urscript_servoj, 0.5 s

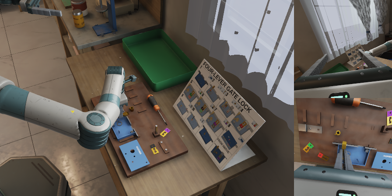R joints 61 66 -75 107 75 -81 -117, 528 -427 61, 1 0 -100, -38 -92 -1, 5. L joints 91 33 -79 135 21 -47 -111, 557 -101 512, 56 -83 -7, -83 -55 -12, 128. Torso joints 775. Base. Camera -51 -1135 1125, 51 47 -72, 67 -74 0
servoj([1.0588, 1.1564, -1.3120, 1.8741, 1.3096, -1.4186, -2.0408]) # right
rq_move(245) # right
servoj([1.5967, 0.5769, -1.3842, 2.3480, 0.3735, -0.8289, -1.9327]) # left
rq_move(0) # left
set_torso([0.775])
set_base([0.000, 0.000, 0.0000])

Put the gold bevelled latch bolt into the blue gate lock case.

servoj([1.0387, 1.1473, -1.3191, 1.8570, 1.2928, -1.3950, -2.0451]) # right
rq_move(255) # right
set_base([0.000, 0.000, 0.0001])
